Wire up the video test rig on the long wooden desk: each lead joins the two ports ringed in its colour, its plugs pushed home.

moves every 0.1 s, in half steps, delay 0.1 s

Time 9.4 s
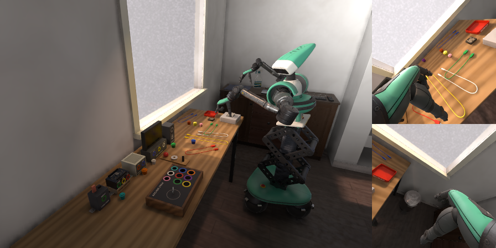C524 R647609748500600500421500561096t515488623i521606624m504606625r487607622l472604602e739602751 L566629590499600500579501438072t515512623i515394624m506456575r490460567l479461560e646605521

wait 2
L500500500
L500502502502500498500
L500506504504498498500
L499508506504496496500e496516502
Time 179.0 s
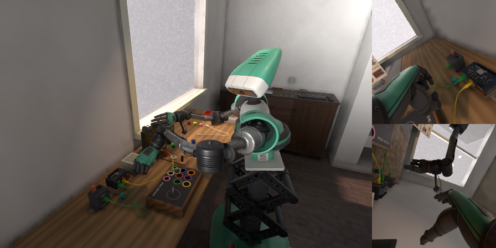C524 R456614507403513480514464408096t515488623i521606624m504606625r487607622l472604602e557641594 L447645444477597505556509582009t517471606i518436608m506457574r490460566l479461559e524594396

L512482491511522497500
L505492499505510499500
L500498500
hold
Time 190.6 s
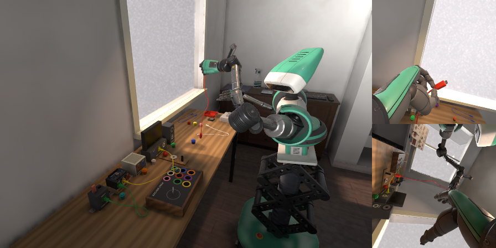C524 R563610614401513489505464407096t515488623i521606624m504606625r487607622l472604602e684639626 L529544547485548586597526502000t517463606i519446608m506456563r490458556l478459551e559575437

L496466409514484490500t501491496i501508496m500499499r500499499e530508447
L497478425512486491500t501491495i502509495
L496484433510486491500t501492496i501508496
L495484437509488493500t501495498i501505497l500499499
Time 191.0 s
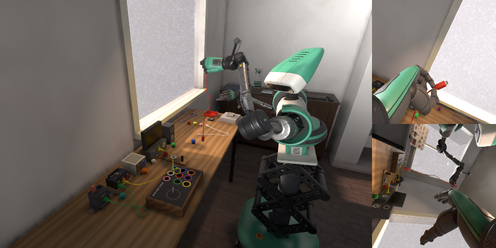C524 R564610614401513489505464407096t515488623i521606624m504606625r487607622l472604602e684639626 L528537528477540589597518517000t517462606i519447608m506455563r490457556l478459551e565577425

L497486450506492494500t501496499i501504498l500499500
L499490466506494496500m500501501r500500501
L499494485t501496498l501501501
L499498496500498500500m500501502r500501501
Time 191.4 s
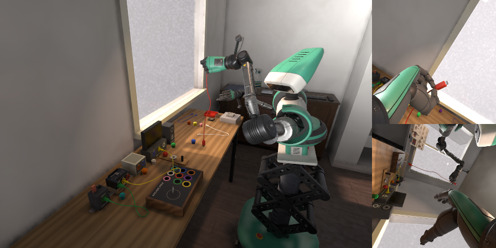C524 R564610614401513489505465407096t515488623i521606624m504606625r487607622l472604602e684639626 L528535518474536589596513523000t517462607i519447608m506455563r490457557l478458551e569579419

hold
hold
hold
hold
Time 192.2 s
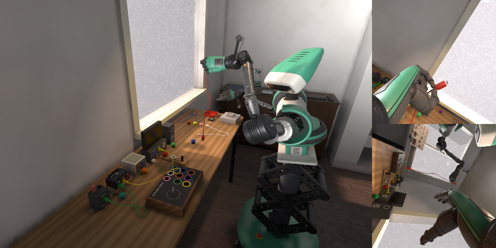C524 R563610614401513489505465407096t515488623i521606624m504606625r487607622l472604602e684639626 L528535518473537589596513524000t517462607i519447608m506456565r490458557l479459552e569579419

B507505505
B514509509
B521513513
L490504498 B527517516
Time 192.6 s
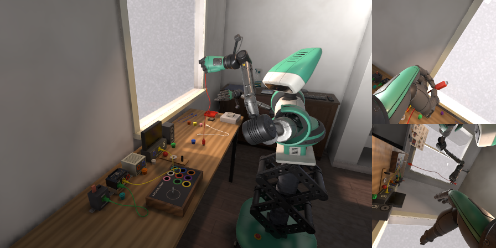C524 R555610611402513487508465407096t515488623i521606624m504606625r487607622l472604602e675639625 L522534514471536588596513526000t517462607i519447608m506456565r490458557l479459552e565579416

B532521520
B535523522
B537525523
B539526524
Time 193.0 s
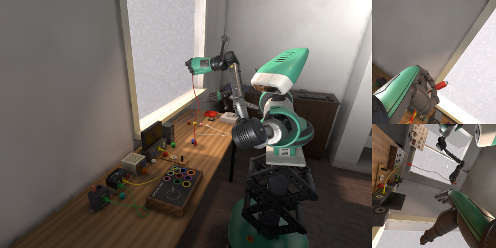C524 R534610602403513481513464407096t515488623i521606624m504606625r487607622l472604602e657639624 L506535504466537587594513531000t517462607i519447608m506456565r490458557l479459552e556579410

B539526525
B538525525
B536523523
B533521520
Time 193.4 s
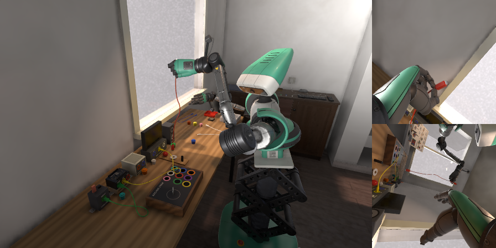C524 R507610589404513474520464409096t515488623i521606624m504606625r487607622l472604602e628639620 L486535489460537584592513538000t517462607i519447608m506456565r490458557l479459552e544579399

R504498502 B528518517
B523515515
B517511511
B510507507
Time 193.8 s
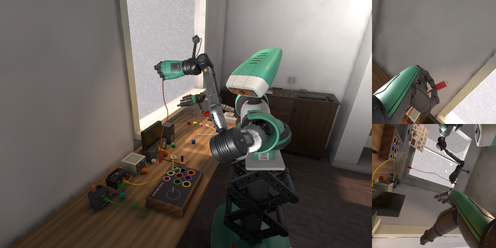C524 R489610580406514469524465410096t515488623i521606624m504606625r487607622l472604602e607639616 L474535479456537582589513543000t517462607i519447608m506456565r490458557l479459552e536579391

hold
hold
hold
hold
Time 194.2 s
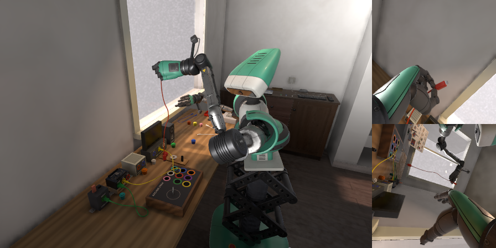C524 R488610579406513469525465410096t515488623i521606624m504606625r487607622l472604602e603639615 L473534477455536581589513543000t517462607i519447608m506456565r490458557l479459552e534579389

hold
hold
hold
hold
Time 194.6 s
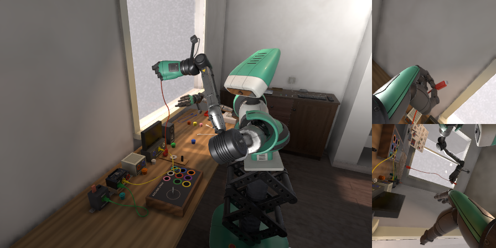C524 R487610578406513469525465410096t515488623i521606624m504606625r487607622l472604602e603639615 L472535477455537581589513544000t517462607i519447608m506456565r490458557l479459552e534579389

hold
hold
hold
hold
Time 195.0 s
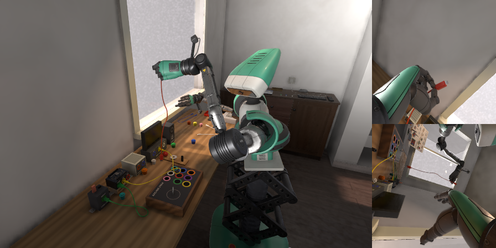C524 R488610578406513469525465410096t515488623i521606624m504606625r487607622l472604602e603639615 L473535477455537581589513544000t517462607i519447608m506456565r490458557l479459552e534579389

R495500485502502497500 L500500493
R486500466503504495500 L498502485498500499500
R472500438506506490500 L492504471496500495500
R462502413508506486500e462456523 L486506458494500494500
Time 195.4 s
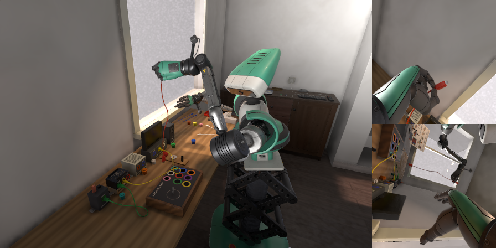C524 R485610573406517471522465409096t515488623i521606624m504606625r487607622l472604602e602637616 L472535475455538581589512543000t517462607i519447608m506456565r490458557l479459552e535580388

R458504401510508487500 L484508450494500494500
R457506398508510491500 L486508447494500494500
R457506395502508497500 L484510443494502494500
R455504394499506502500 L482510437494502494500
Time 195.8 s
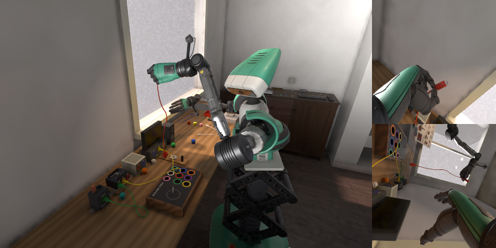C524 R476612552406526478514469406096t515488623i521606624m504606625r487607622l472604602e591629620 L469537464457543580590510543000t517462607i519447608m506456565r490458557l479459552e538582385

R453506393496506507500e416502476 L476512424494502491500
R456506393494504510500 L473514410494502491500
R458506397493502512500 L471516402494504491500
R461504403494500513500 L470518397494504491500
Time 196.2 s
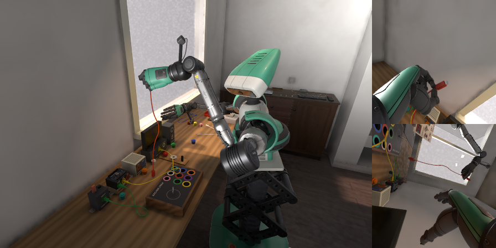C524 R466613529404520480512467406096t515488623i521606624m504606625r487607622l472604602e573630614 L464541447462549578591506540000t517462607i519447608m506456565r490458557l479459552e542586382

R471506426495500511500 L470518397495504492500
R481504451496500507500 L472518398499504494500
R490502478 L472518398500504496500
R499500494499500502500 L470518399502504497500
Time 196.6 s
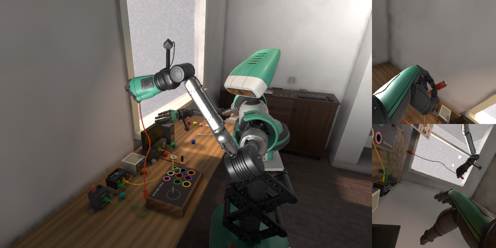C524 R460613515403514480514465408096t515488623i521606624m504606625r487607622l472604602e563639602 L458545424468553579593502537000t517462607i519447608m506456565r490458557l479459552e546589380

L470520399504504500500e508502498
L470522399506502501500e506498499
L473524403506502501500
L474528416506504501500m500500501r500500501l500500501
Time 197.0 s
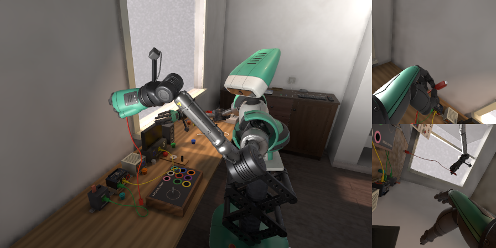C524 R460614515403513480515464408096t515488623i521606624m504606625r487607622l472604602e562639601 L451551399471549582594500533000t517462607i519447608m506456565r490458557l479459552e546589380

L478534432504504500500
L482540446504504500500m500500502r500500502l500500502
L485542453503504502500
L484540457505504503500l501501501
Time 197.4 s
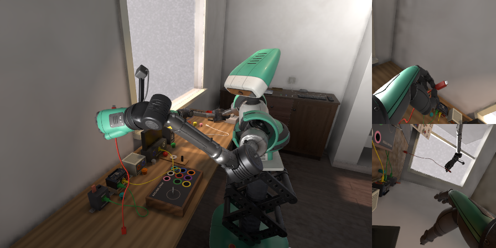C524 R460614515403513480515464408096t515488623i521606624m504606625r487607622l472604602e562639601 L447558388473546585595500530000t517462607i519447608m506456566r490458559l478459553e544589380

L485540472m500500501r500501501
L483540489500502500500m500500501l500501501
L486542510496502500500l500500501
L489548529492502497500
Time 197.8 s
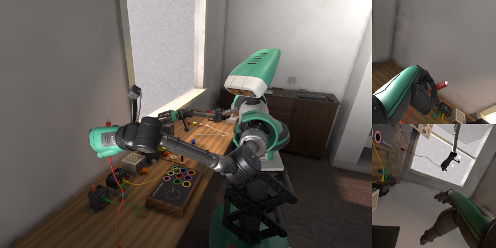C524 R460614515403513480514464408096t515488623i521606624m504606625r487607622l472604602e562639601 L443568384475546585596501528000t517462607i519447608m506456567r490459560l478460555e544591380

L490550536491502495500m500500499r500499499l500499499
L492546535491504495500
L495528523m500500498r500499498l500499498
L499510509
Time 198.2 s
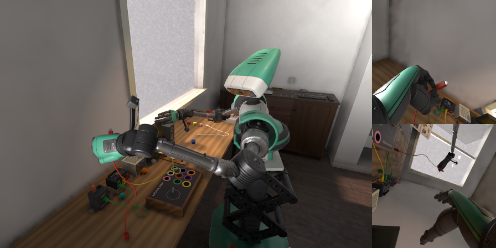C524 R460614515403513480515464408096t515488623i521606624m504606625r487607622l472604602e562639601 L442577390478551583597499526000t517462607i519447608m506456566r490458559l478459554e546593379

hold
hold
hold
hold
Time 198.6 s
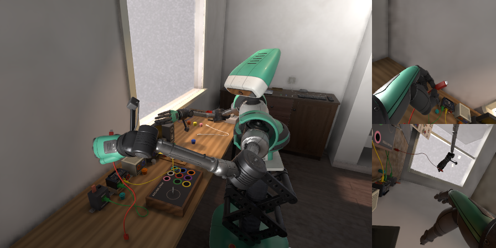C524 R460614515403513480515464408096t515488623i521606624m504606625r487607622l472604602e562639601 L442578391478551583597499526000t517462607i519447608m506456565r490458558l478459553e547594379

L500498500
hold
L500498500
L500498500
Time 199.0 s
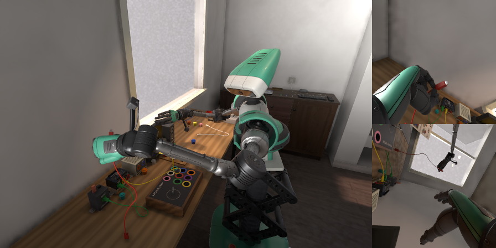C524 R460614515403513480515464408096t515488623i521606624m504606625r487607622l472604602e562639601 L441578391478551583597499526000t517462607i519447608m506456565r490458558l478459553e547594379

hold
hold
L494520525492500497500
L487542551485500493500
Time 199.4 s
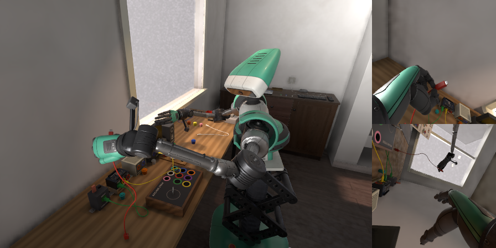C524 R460614515403513480515464408096t515488623i521606624m504606625r487607622l472604602e562639601 L441579392479553582597499526000t517462607i519447608m506456565r490458558l478459553e547594379

L485550566484500492500
L484550568483500494500
L484552568482500496500
L484552568482500496500
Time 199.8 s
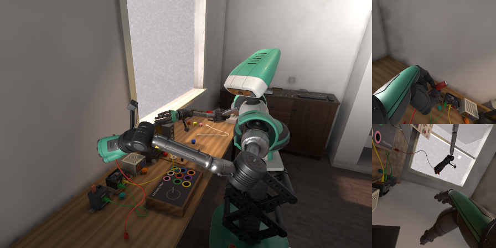C524 R460614515403513480514464408096t515488623i521606624m504606625r487607622l472604602e562639601 L437591406481564574596498526000t517462607i519447608m506456565r490458558l478459553e547595379

L486554569483500494500
L486558569481498493500
L491562565480494490500
L495562561480490487500e481498507
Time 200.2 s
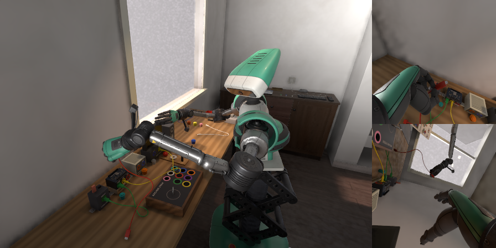C524 R460614515403513480514464408096t515488623i521606624m504606625r487607622l472604602e562639601 L434602419484574565596497528000t517462607i519447608m506456565r490458558l478459553e545596380

L501566555479486485500e480496509
L504564550479482485500
L507566549479478485500
L508566547481476486500
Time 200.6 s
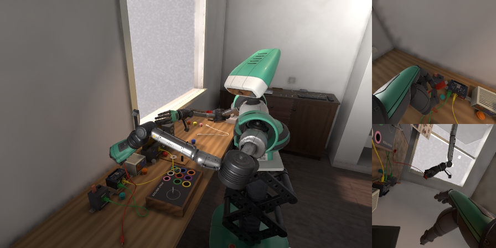C524 R460614515403513480514464408096t515488623i521606624m504606625r487607622l472604602e562640601 L434619431486586549590491542000t517462607i519447608m506456565r490458558l478459553e539596383

L513568543481472486500
L518568539480468483500
L521566534480464483500
L525568532480460483500
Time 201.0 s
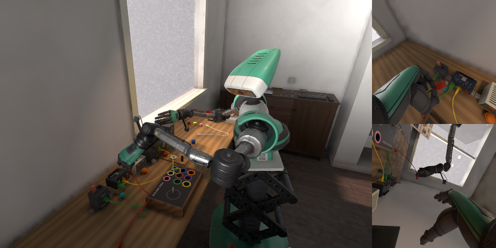C524 R460614515403513480514464408096t515488623i521606624m504606625r487607622l472604602e562640601 L438634439487593533576488564000t517462607i519447608m506456565r490458558l478459553e531597388

L527566528482460487500m500500501r500501501l501501501
L528566527484464488500e461506537
L528566527486470489500m500500502r500501502l501501501
L526560526486472492500l500500501
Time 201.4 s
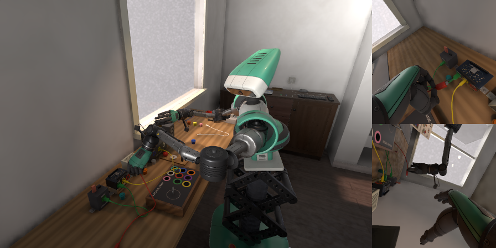C524 R460613515403513480515464408096t515488623i521606624m504606625r487607622l472604602e562639601 L443647444488597520557491581000t517462607i519447608m506456566r490459559l479460553e524599394

L522554521485474493500
L519546519486478496500m500500501l500500501
L516538517489482498500
L515534514492486497500
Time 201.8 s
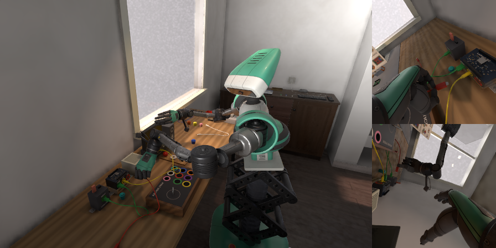C524 R460614515403513480514464408096t515488623i521606624m504606625r487607622l472604602e562639601 L448659449489599507540498592000t517462607i519447608m506456568r490459560l478460555e516603403

L514532511497492498500
L513530510498496499500
L511522509498498499500
L507514507
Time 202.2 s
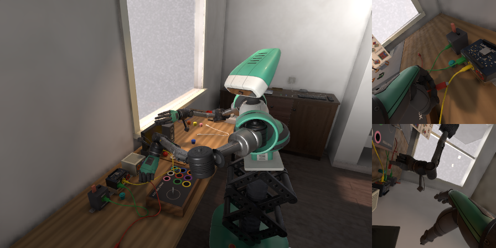C524 R460614515403513480515464408096t515488623i521606624m504606625r487607622l472604602e562639601 L450666451490599504536500593000t517462607i519447608m506456568r490459560l478460555e515606406

Le498496503
hold
hold
hold
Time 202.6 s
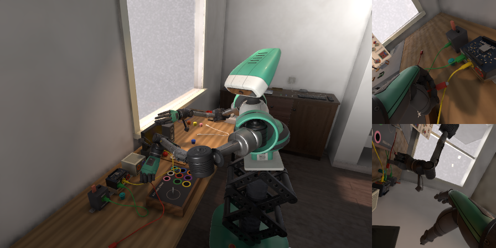C524 R460614515403513480515464408096t515488623i521606624m504606625r487607622l472604602e562639602 L451666452490599504536500593000t517462607i519447608m506456568r490459560l478460555e515605407

hold
L490504505501498503500
L477508511501498506500
L462514519503496507500
L453516523504494509500
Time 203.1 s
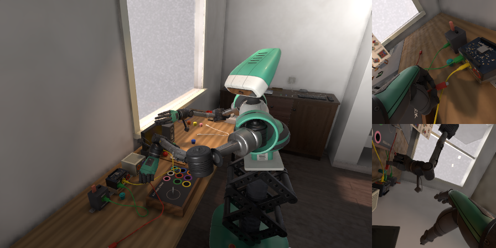C524 R460614515403513480514464408096t515488623i521606624m504606625r487607622l472604602e562639602 L448668453489599504535500594000t517462607i519447608m506456568r490459560l478460555e514606408

L453518523504496509500
L459518521503498507500
L463514517m500500501r500500501e484504533
L470510514e487500529
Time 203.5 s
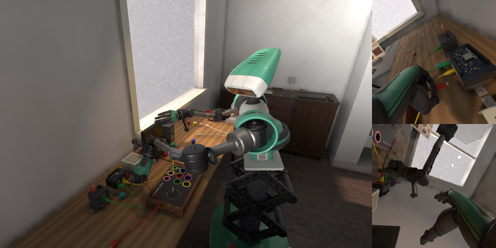C524 R460614515403513480514464408096t515488623i521606624m504606625r487607622l472604602e562639602 L438671457483598506532499595000t517462607i519447608m506456568r490459560l478460555e510609416

L479506511
L487504506
L494504501
hold
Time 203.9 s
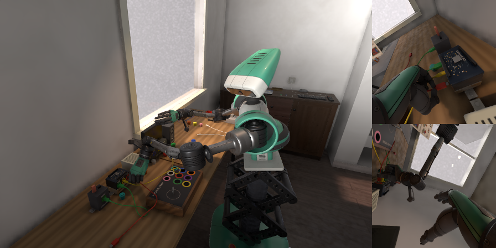C524 R460614515403513480515464408096t515488623i521606624m504606625r487607622l472604602e562639601 L433673460483598506532499595000t517462607i519447608m506456569r490459561l478460555e508609421

L500500500502500501500
hold
L500498500
L499496502
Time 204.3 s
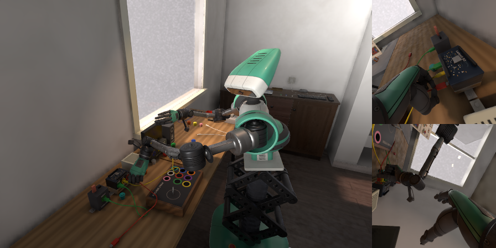C524 R460614515403513480515464408096t515488623i521606624m504606625r487607622l472604602e562639601 L433673460482598507532499595000t517462607i519447608m506456569r490459561l478460555e508610421

L496496502
L493498503
L492498505
L491498506
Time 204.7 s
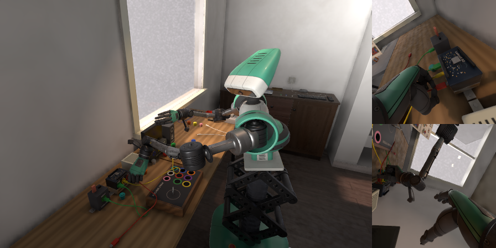C524 R460614515403513480514464408096t515488623i521606624m504606625r487607622l472604602e562639601 L432673460482598507532499595000t517462607i519447608m506456569r490459561l478460555e507610422

L490498505
Lt502494497i501505497m500500499r499500499
L492500505
Lt502493496i501507496m500500498r500499498l500500499
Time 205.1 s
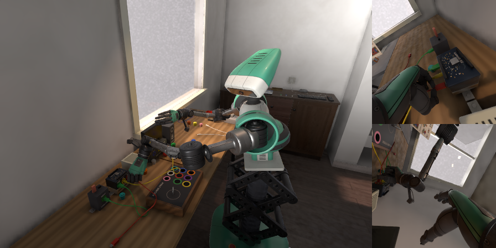C524 R460613515403513480515464408096t515488623i521606624m504606625r487607622l472604602e562639601 L431673460483598507531499595000t516462606i519446608m506456568r490459561l478460555e507610423

hold
Lt503492496i502508496
L491500506i502508495
L489498510t503491495i502509494m500500501r500501501
